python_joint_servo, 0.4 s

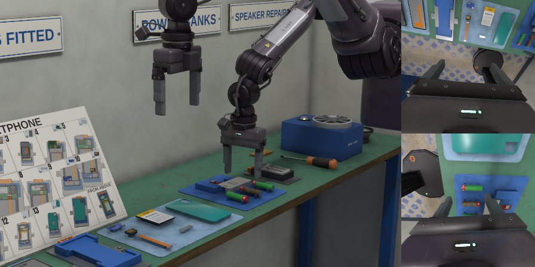R joints 108 -6 -129 86 -50 21 -89, 458 49 87, -1 0 -100, 100 2 -1, 78. L joints -11 135 12 109 -70 40 126, 425 382 327, 0 0 -100, 0 -100 0, 110. Torso joints 752. Base. Camera -376 1479 614, 54 -80 -25, -83 -56 1
right.servo_j([1.889, -0.107, -2.250, 1.494, -0.877, 0.368, -1.545])
right.gripper.move(0.078)
left.servo_j([-0.187, 2.354, 0.215, 1.905, -1.224, 0.698, 2.197])
left.gripper.move(0.110)
torso.move(0.752)
base.move(0.000, 0.000, 0.000)

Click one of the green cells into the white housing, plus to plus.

right.servo_j([1.764, -0.113, -2.218, 1.375, -0.943, 0.310, -1.515])
left.servo_j([-0.186, 2.354, 0.215, 1.905, -1.225, 0.699, 2.197])
